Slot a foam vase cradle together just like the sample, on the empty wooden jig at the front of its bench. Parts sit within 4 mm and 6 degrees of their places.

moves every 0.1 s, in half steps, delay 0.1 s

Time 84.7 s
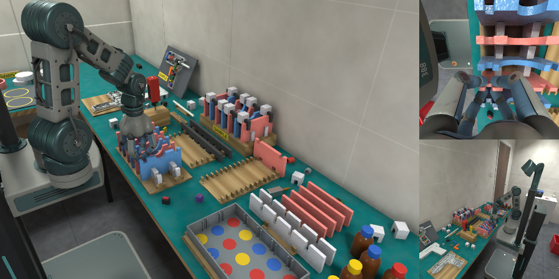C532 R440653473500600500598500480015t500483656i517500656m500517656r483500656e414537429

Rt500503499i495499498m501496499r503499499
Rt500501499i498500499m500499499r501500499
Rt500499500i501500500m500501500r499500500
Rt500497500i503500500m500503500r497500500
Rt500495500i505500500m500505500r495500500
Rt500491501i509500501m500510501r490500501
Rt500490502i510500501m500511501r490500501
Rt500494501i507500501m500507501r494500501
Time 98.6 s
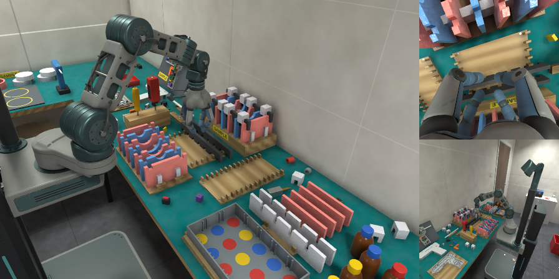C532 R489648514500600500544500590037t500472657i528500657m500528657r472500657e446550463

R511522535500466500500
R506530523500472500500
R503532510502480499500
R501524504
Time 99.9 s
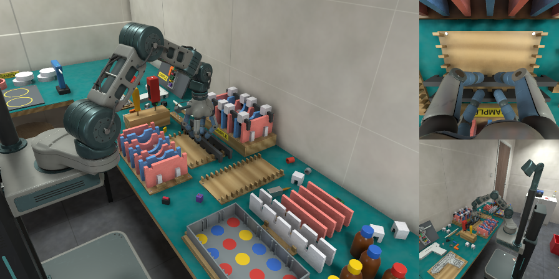C532 R491661520500600500520500598037t500472657i528500657m500528657r472500657e452558472

R500508500
hold
hold
R500500500
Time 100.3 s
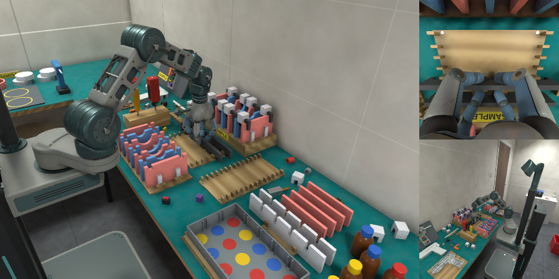C532 R491664520500600500520500598037t500472657i528500657m500528657r472500657e453559473

hold
Rt500504500i495500500m500496500r504500500
hold
Rt500504500i495500500m500496500
Rt500504500i495500500m500496500r504500500
Rt500504500i495500500m500496500r504500500
Rt500504500i495500500m500496500
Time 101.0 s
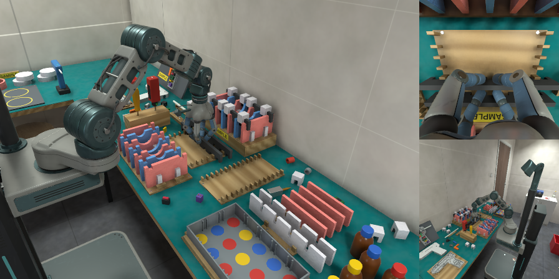C532 R491664520500600500520500598028t500477657i523500657m500524657r476500657e453559473

Rt500504500i495500500m500495500r504500500
Rt500504500i499500500m500500501r499500500
Rt500501499i496500498m500497498r503500499
Rt500503498i492500496m500492496r508500497
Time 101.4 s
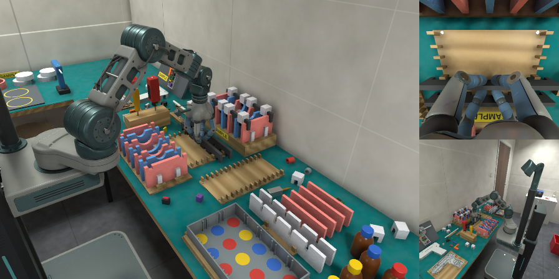C532 R491663520500600500520500598021t500481658i519500658m500521658r479500657e453559473

R500496500t500504497i491500495m500490495r510500496
R500472500i492500496m500492496r508500496
R496442498m500493497r506500497
R480422485
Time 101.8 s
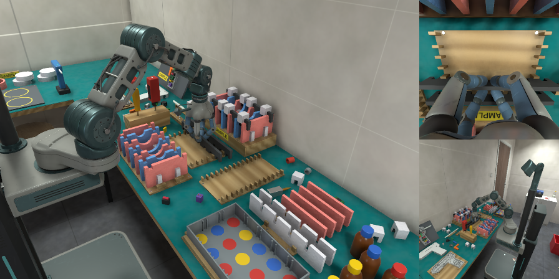C532 R491661520500600500520500598017t500482656i517500656m500519656r482500656e452558473

R460416473r504500498
R437430459e445456439
R420448447e437460430
R412464441
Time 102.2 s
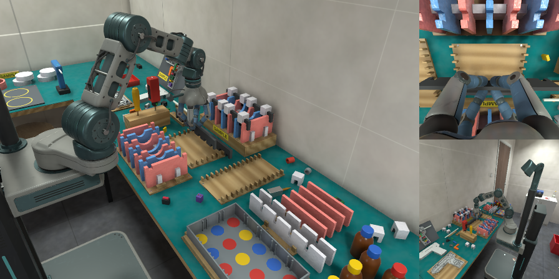C532 R483645515501600500520500598016t500483656i516500656m500518656r482500656e443548463

R409474440
R406480440m500495498
R405480438r504500498
R405482438
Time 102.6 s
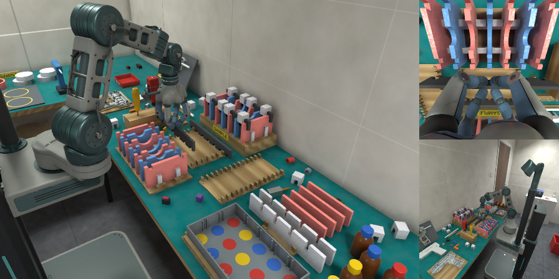C532 R464639502501600500520499598015t500483655i516500656m500517656r483500656e429540447

R406482440
R406484440
R409492440
R431514454
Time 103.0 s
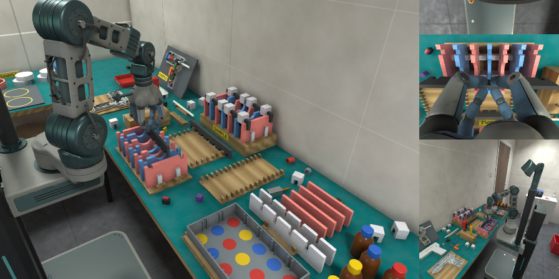C532 R444635489501600500520499598015t500483655i516500656m500517656r483500655e417536430

R455532470e480500483
R477528488
R491514495
hold
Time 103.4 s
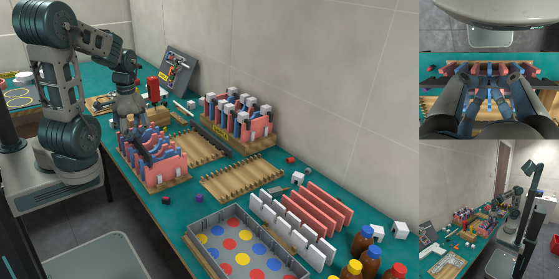C532 R433639482501600500520500598015t500483655i516500656m500517656r483500655e412536424

hold
hold
hold
hold
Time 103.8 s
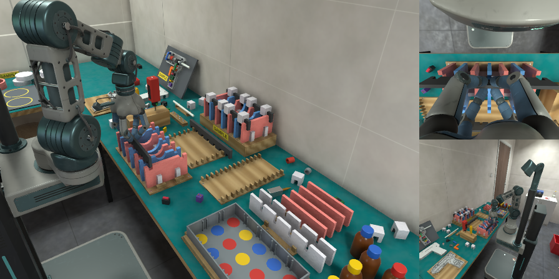C532 R433639482500600500520500598015t500483655i516500656m500517656r483500655e412536424

R501516502
R503532503501498502500
R504532502
R502526499
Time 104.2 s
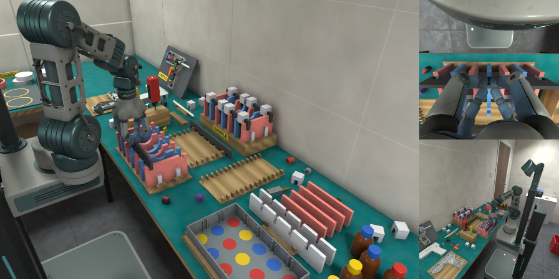C532 R434644482499600500519500598015t500483655i516500656m500517656r483500655e413536427

R499522498
R498520501
R500512500
R500504500
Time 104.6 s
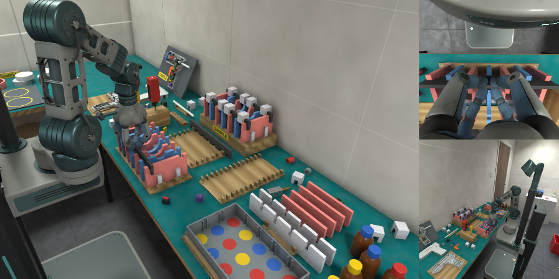C532 R434648482499600500519500598015t500483655i516500656m500517656r483500655e415536430

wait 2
Rt500501500i497500499m500497499r502500499
Rt500501500i501500500m500501500r500500501
Rt500498500i502500500m500502500r498500500
Rt500495500i504500500m500504500r496500500
Rt500491500i509500500m500508500r492500500
Rt500490501i511500501m500509501r490500501
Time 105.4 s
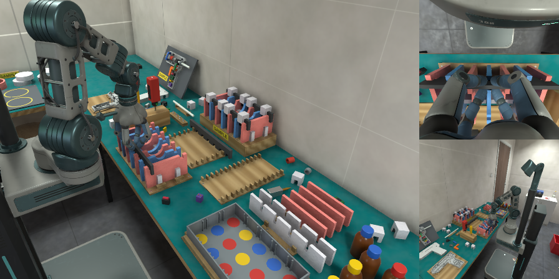C532 R434648482499600500519500598021t500480656i519500656m500520656r480500656e415536430

Rr493500501
Rt500497501i504500501r496500501
R500488500t500500501m500501501r499500501
R501468502t500500501
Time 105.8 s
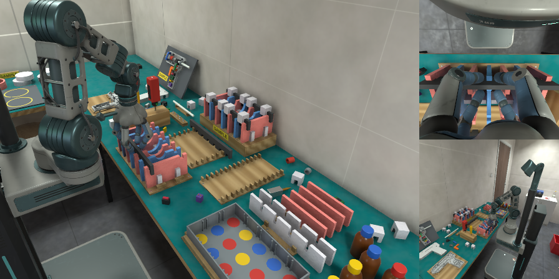C532 R434648482499600500519500598037t500472657i528500657m500528657r472500657e415536430

R517458512
R545464530
R571482548
R583502556
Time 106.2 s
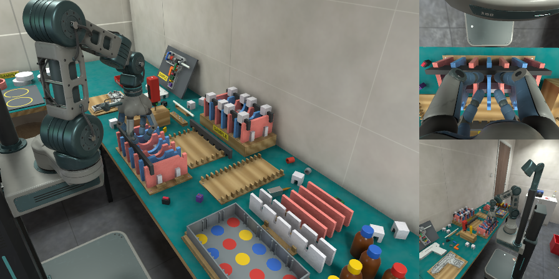C532 R440641486499600501519499598037t500472657i528500657m500528658r472500657e415536429

R586514556
R587516558
R587516558
R587518558500502497500
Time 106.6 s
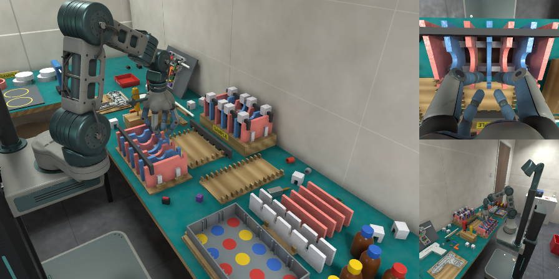C532 R458643499499600500519500598037t500472657i528500657m500528658r472500657e426539444

R587518558e555534561
R587516558
R587516555
R587518558
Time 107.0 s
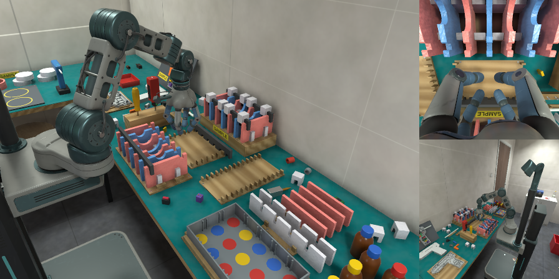C532 R477646511499600500520501598037t500472657i528500657m500528658r472500657e439546458

R587518558
R587518558
R575524550
R553534536
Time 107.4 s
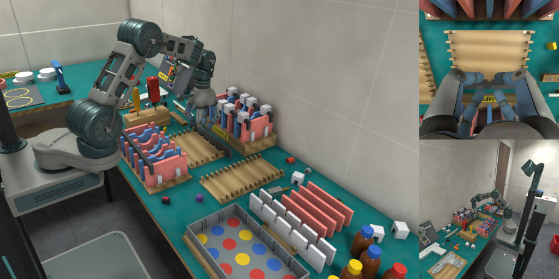C532 R495650523499600500520500598037t500472657i528500657m500528658r472500657e452554471

R529530520
R510518510
R501508502
R500502500
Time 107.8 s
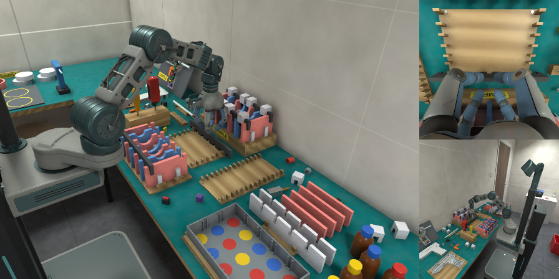C532 R501655527499600500520500598037t500472657i528500657m500528658r472500657e457560478

hold
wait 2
R500516500
R499534498e505518503
R500538497e507522502
